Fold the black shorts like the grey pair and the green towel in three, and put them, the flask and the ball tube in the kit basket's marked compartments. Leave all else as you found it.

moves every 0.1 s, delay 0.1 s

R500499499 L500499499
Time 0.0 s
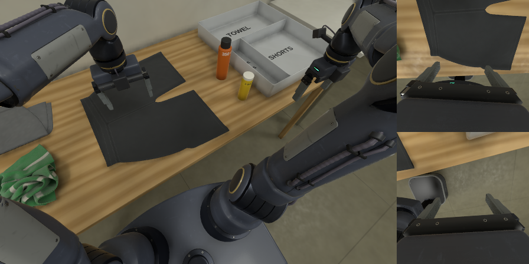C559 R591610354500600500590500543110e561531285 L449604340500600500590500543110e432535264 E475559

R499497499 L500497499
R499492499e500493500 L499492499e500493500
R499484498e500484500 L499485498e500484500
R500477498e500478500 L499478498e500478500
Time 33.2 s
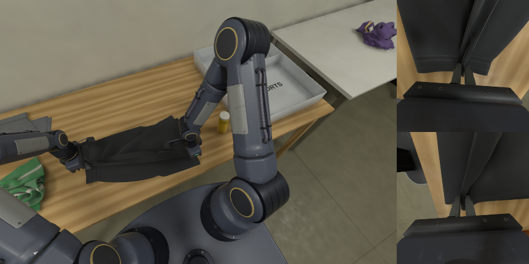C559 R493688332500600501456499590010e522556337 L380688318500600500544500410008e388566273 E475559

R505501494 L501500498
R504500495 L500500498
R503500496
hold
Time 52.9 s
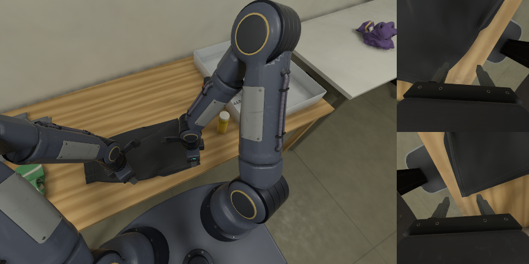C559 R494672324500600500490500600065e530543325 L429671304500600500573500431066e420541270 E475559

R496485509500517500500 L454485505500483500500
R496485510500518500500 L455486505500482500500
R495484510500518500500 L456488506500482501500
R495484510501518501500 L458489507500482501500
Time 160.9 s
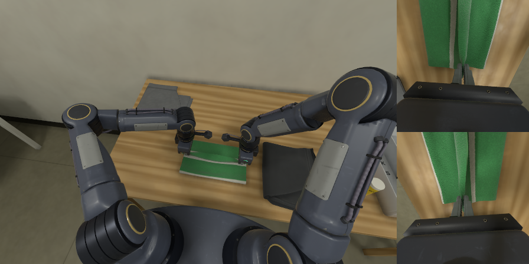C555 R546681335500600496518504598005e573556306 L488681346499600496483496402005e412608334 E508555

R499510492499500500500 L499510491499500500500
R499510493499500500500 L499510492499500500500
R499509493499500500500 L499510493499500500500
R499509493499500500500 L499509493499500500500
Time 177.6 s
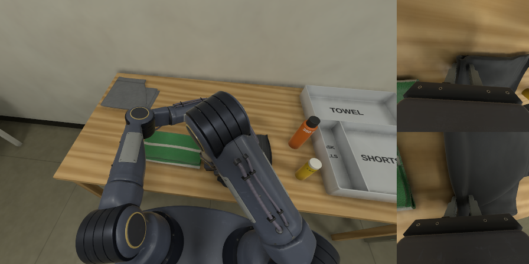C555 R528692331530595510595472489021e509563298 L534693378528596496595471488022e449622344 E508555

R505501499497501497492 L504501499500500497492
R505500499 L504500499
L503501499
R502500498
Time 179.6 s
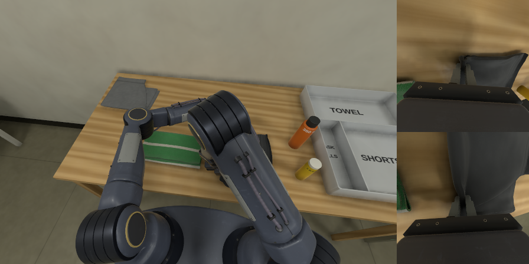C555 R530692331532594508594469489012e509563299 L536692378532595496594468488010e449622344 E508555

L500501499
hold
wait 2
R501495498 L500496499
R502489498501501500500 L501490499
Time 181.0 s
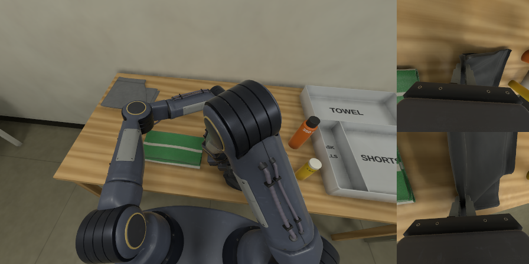C555 R533677330531595508595470488011e518550292 L538678377529596497595470488009e451614345 E508555

R509475498 L509475498
R510474498500500502500 L510474499501500501500
R511474499 L511473499502500502500
R513472499500500501500 L512472499e516487499
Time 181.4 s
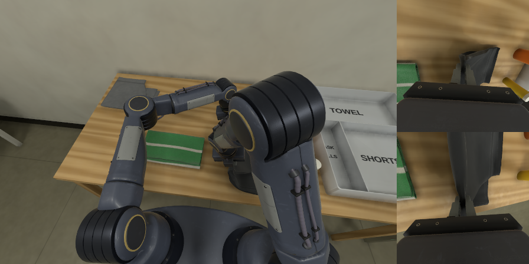C555 R537667330528596509595473488011e527542286 L542667377527596498595473488009e455607345 E508555

R512472498501500502500 L512471499501500502500e517488498
R511472498 L512471499501500502500e517487497
R511471499500501502500 L512470499502499501500e516484497
R511471499 L511471500502499501500e515485496
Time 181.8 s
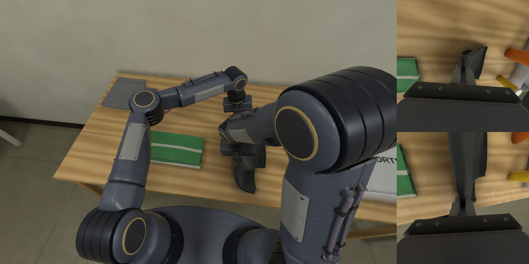C555 R541654330526596509596476487011e538535278 L547655377525597500596476488009e462600344 E508555

R511470500500500501500 L510470500502500501500e516485496
R509471500501499501500 L510471500502500502500
R508473500501500502500 L509473500
R508473500 L508473500502500501500
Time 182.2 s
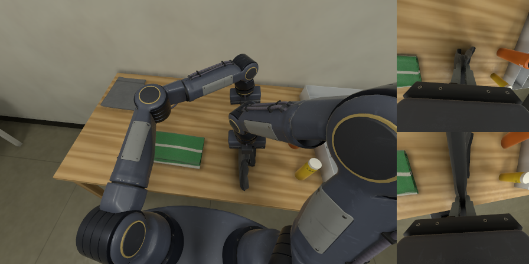C555 R545643330523597510597478487011e548531270 L551643377522597502597478488009e468594341 E508555

R508474501500500501500 L507474501502500501500
R507476501501500501500 L507476501
R507478500 L507477501501499501500
R506478500500500501500 L506478501502499501500
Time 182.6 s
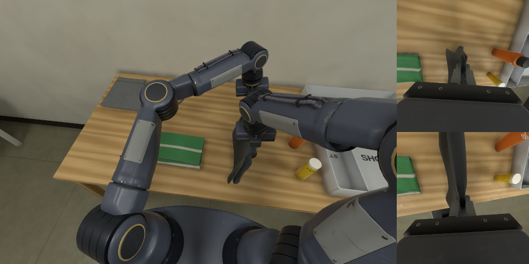C555 R549633331522597511597480487011e556530264 L554633378521598504597480488009e474589339 E508555

R505479501500500501500 L505479501502500501500
R505481501 L505481501501500501500
R504482501501500501500 L505483501501500501500
R504483500 L505483501
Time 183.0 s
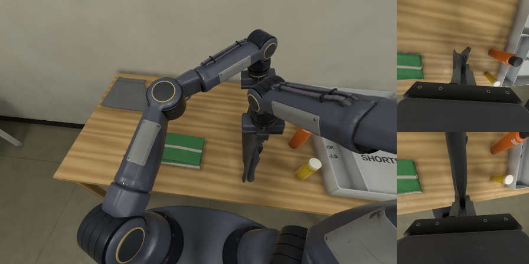C555 R551625332520597511597482487011e561529260 L557625379519598505597482487009e480585335 E508555

R504485500 L503484501502500501500
R503486500 L503485501
R502490500500500500500
L500496499
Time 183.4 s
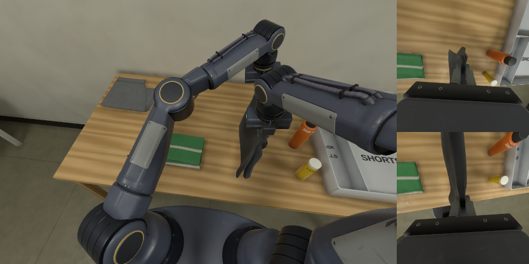C555 R553620332519597512598482487011e564529258 L558620380518598507598483487009e485583333 E508555

R499499499
hold
hold
hold
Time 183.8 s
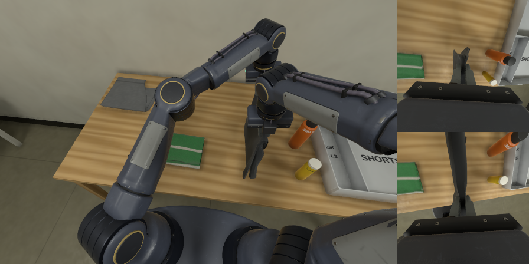C555 R553620332519597512598482487011e564529258 L558620380518598507598483487009e485583333 E508555

R499499498
R498499498
L498499499
Le501504502
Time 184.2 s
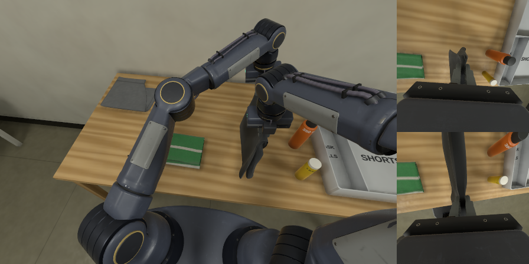C555 R552620332519597512598482487011e564529258 L558620380518598507598483487009e485583333 E508555

hold
L499499499
hold
hold
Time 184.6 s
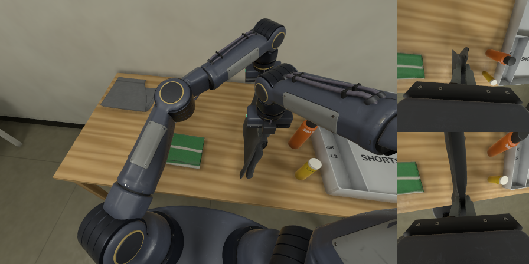C555 R552620332519597512598482487011e564529258 L558620380518598507598483487009e485583333 E508555

hold
hold
hold
hold
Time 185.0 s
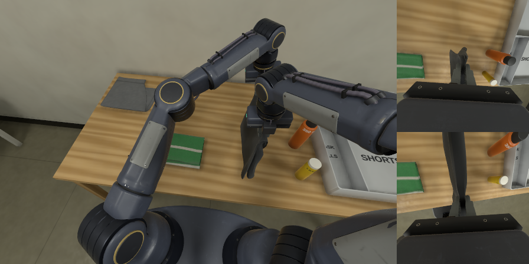C555 R552620332519597512598482487011e564529258 L558620380518598507598483487009e485583333 E508555

hold
hold
hold
hold
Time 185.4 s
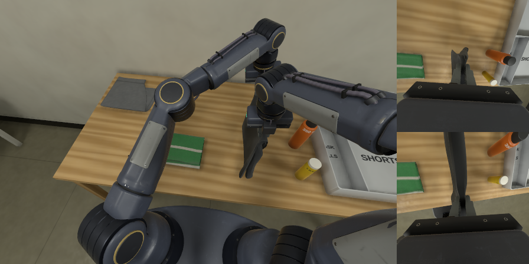C555 R552620332519597512598482487011e564529258 L558620380518598507598483487009e485583333 E508555

hold
hold
hold
hold
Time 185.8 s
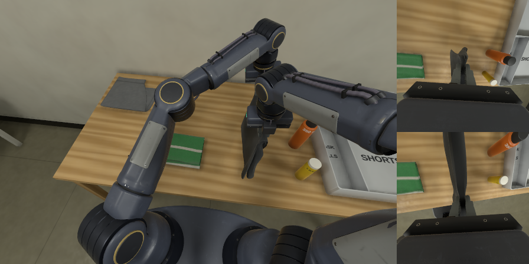C555 R552620332519597512598482487011e564529258 L558620380518598507598483487009e485583333 E508555

hold
hold
hold
hold
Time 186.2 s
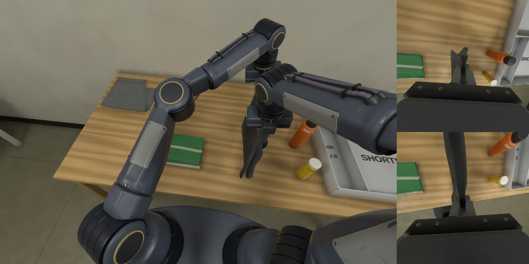C555 R552620332519597512598482487011e564529258 L558620380518598507598483487009e485583333 E508555

hold
hold
hold
hold
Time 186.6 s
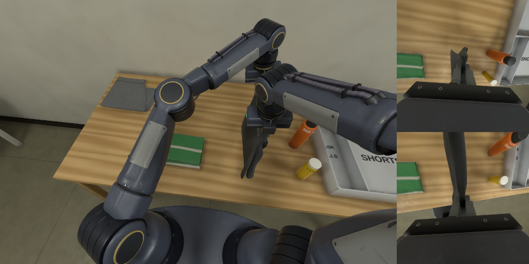C555 R552620332519597512598482487011e564529258 L558620380518598507598483487009e485583333 E508555

hold
R499498498500499500500 L499498499500499500500
R500493499500497500500 L495494500500497499500
R500489499499494499500 L491489500500494498500
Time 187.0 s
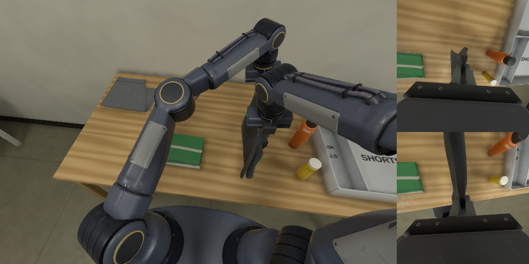C555 R553619332519597512598482489011e565529257 L557619380518598507598482489009e484583333 E508555

R500486500499493498500 L488486500500493498500
R500486500499493497500 L487485500500492498500
R500486501500493498500 L487485500500492498500
R500486501500492498500 L488485500500492498500
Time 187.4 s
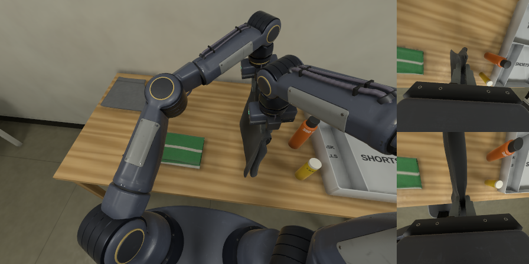C555 R553614333521597513598479499011e566530256 L553614380520598509598480500009e478580334 E508555

R500484502500491497500 L487485501500492497500
R501484502499491497500 L486484501500491497500
R500484502499491497500 L484483500500490497500
R500483503499490497500 L484483500499490497500
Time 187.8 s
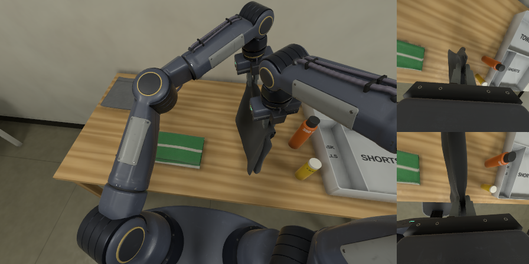C555 R554607334522596515596476512011e568530254 L547608381523597511596476512009e471576334 E508555

R500483503499489497500 L484482500499490497500
R500482504499489497500 L483482500500489497500e485494501
R501482504500489496500 L482481500501488496500
R500481505501488496500 L481481500501487496500
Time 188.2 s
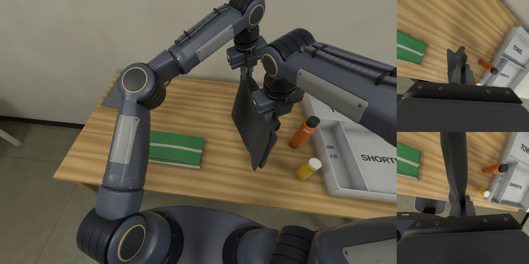C555 R554600336524595518592472527011e569530254 L540600381525596515592472528009e463573334 E508555

R499481505501487495500 L480481499501487496500
R499481507501487495500 L480481498502487496500
R500481508501487495500 L478481498502487495500
R500481509502487495500 L478481498502487495500
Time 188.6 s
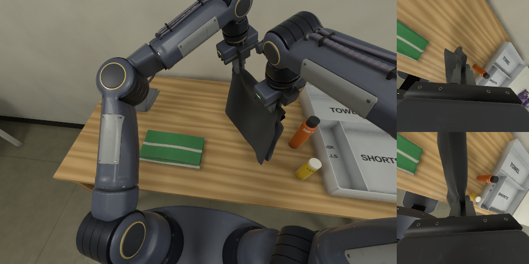C555 R554593339526593524583466544011e569530253 L532593381527594522583465544009e453568332 E508555

R499482509502486495500 L479482498501486495500
R499483510502486495500 L480482497502486495500
R500483511502487495500 L481482497503486495500e480492492
R500483512503486495500 L481483497503486496500
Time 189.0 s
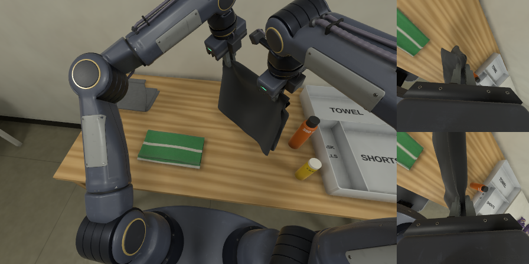C555 R554586344527591532570459558011e569530253 L524585380529591531570458558009e444563328 E508555

R499484512504486495500 L482484497503486496500
R499484513504487495500 L483484496504487496500
R499485513504487495500 L483485495504487495500
R499487513504487496500 L484486496503487495500
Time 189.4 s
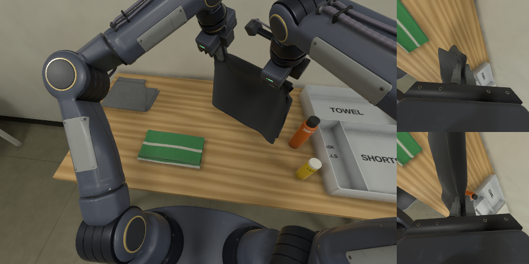C555 R554579350526587542555451568011e570530254 L517579379527587541555451568009e436558323 E508555

R499487513504487496500 L486487496503487496500
R499488513504488496500 L488488495503488497500
R499489512504489496500 L489489495504488497500
R499490511504489497500 L490490496505489497500e493493491
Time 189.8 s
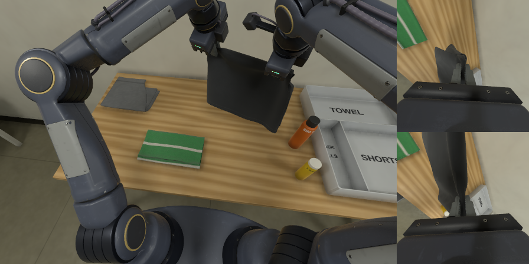C555 R553575356523583550539445574011e570530254 L512575378524584549539445574009e432554317 E508555

R498491510504490498500 L491491496504490498500
R499491510504490498500 L492491495504490499500
R499492510504491498500 L493492495504490499500
R499492510504491498500 L494492495504491498500
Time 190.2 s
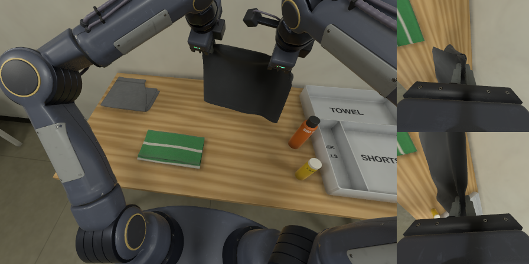C555 R553572361517580558527440575011e571530254 L508572377518580557527440576009e430551313 E508555

R498493509504492498500 L494493495503492498500
R498493508503492498500 L494493495503492499500
R499494508503493499500 L495494495503492499500
R499495508503493499500 L496495496503493499500
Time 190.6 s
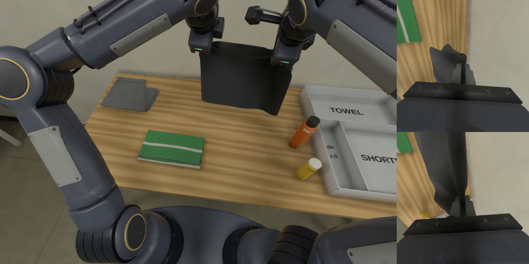C555 R552569365512577563517436575011e571530254 L506569375512577562517436575009e430548310 E508555

R499495507503493498500 L496495496503493499500
R499495506503494498500 L496495496503494499500
R499497503 L498496496502496499500
R499498501501499500500
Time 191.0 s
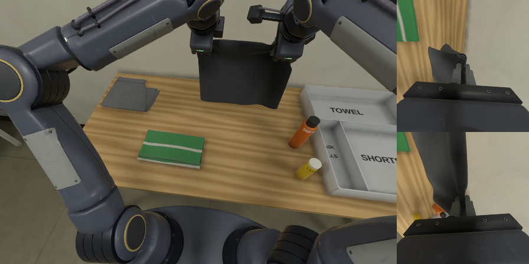C555 R552568368508574566509433574011e572530255 L505568374508575566509434574009e430546308 E508555

R500499499
hold
hold
hold
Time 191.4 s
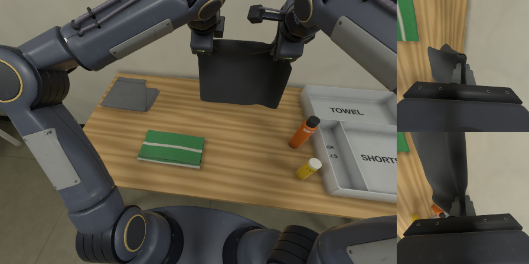C555 R552568368508574566509433574011e572530255 L505568374508575566509434574009e431546308 E508555

hold
L500499498
hold
hold
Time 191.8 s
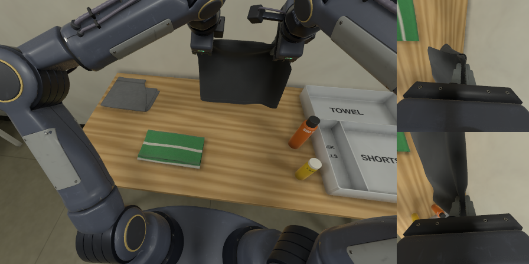C555 R552568368508574566509433574011e572530255 L505568374508575566509434574009e431546307 E508555

hold
hold
hold
hold
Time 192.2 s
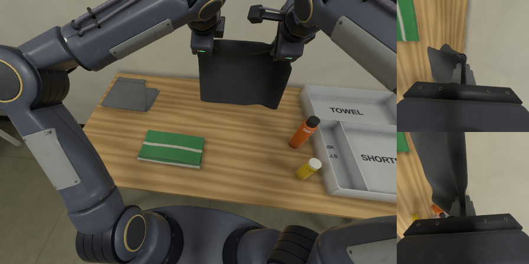C555 R552568368508574566509433574011e572530255 L505568374508575566509434574009e431546307 E508555

hold
hold
hold
hold
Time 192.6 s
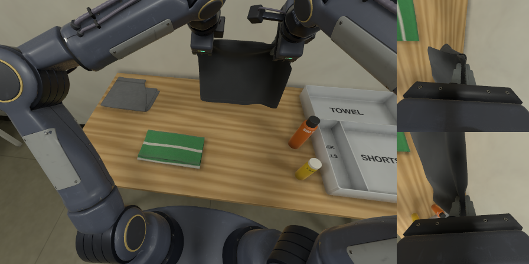C555 R552568368508574566509433574011e572530255 L505568374508575566509434574009e431546307 E508555

hold
hold
hold
hold
hold
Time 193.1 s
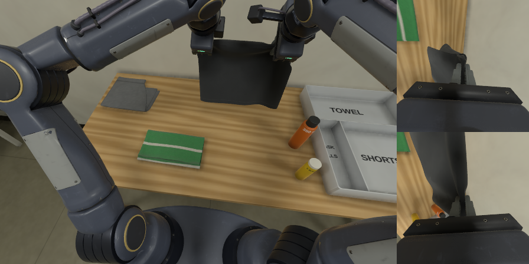C555 R552568368508574566509433574011e572530255 L505568374508575566509434574009e431546307 E508555

hold
B500498500
B500494500
B500487500
B500479500
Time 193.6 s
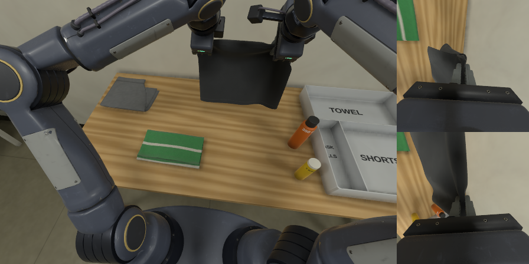C555 R552568368508574566509433574011e572530255 L505568374508575566509434574009e431546307 E508555

R503500498 B500472500
B500466501
B500461501
B500454501
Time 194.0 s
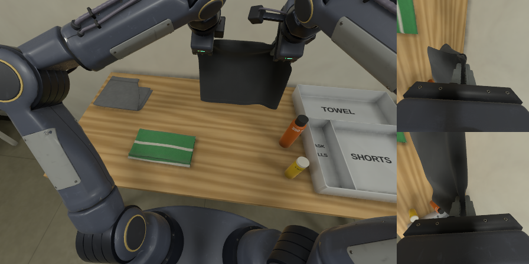C555 R552568368508574566509433574011e570530255 L505568374508575566509434574009e429546308 E508555

B500449500
B500444500
B500440500
B501436501
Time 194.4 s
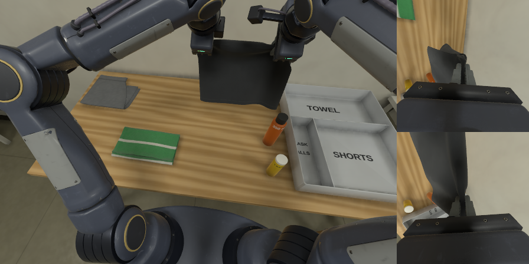C555 R552568368508574566509433574011e572530255 L505568374508575566509434574009e431546307 E508555

B501433501
B500429501
B500427500
B500426500
